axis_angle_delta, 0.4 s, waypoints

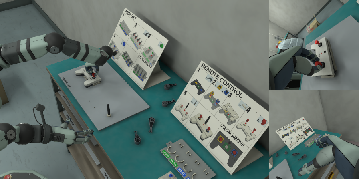R 511 -129 263, 41 82 -40, 86 -50 -13, 81, tips 13 -10 103, 18 89 104, 3 90 105, -11 90 102. L 482 429 63, -1 0 -100, 89 -46 -1, 10, tips 13 -27 104, 20 -50 106, 6 -50 105, -8 -34 53. Base. Camera 715 -875 1099, -1 75 -66, 100 1 0

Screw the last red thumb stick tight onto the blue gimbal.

right position: 0.0 0.0 0.0; rotation: -0.74 -0.67 -0.01 0.1
left position: 0.0 0.1 0.0; rotation: 0.00 0.01 -1.00 37.9; gripper: 0.0; thumb: 0.0 -0.4 -0.1; index: 0.0 0.2 -0.1; middle: 0.0 0.2 -0.1
base: 0.0 0.0 0.0
